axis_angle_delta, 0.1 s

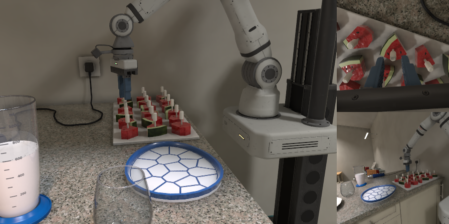R 560 36 101, 0 0 -100, 39 -92 0, 28. Camera 581 1024 323, -16 -95 -28, -99 17 -1

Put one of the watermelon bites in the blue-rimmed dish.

position: 0.0 0.0 -0.2
